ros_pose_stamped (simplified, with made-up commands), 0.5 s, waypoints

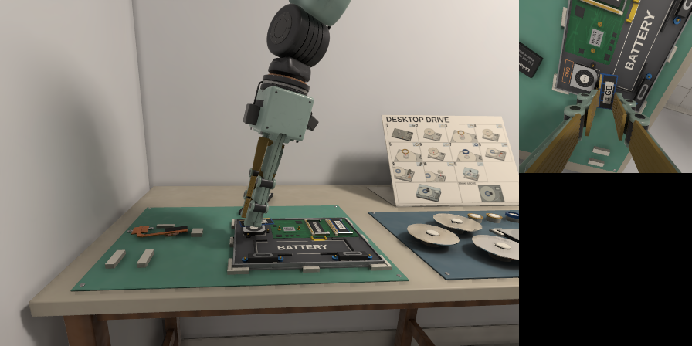R 760 -448 77, 24 4 -97, -17 99 0, 28. Base. Camera 781 57 288, -7 -97 -25, -100 6 1
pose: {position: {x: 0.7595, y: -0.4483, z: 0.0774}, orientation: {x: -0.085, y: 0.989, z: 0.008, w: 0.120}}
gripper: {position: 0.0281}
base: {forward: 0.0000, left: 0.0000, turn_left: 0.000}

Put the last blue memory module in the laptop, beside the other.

pose: {position: {x: 0.6853, y: -0.4709, z: 0.0766}, orientation: {x: -0.408, y: 0.905, z: 0.050, w: 0.109}}
gripper: {position: 0.0226}
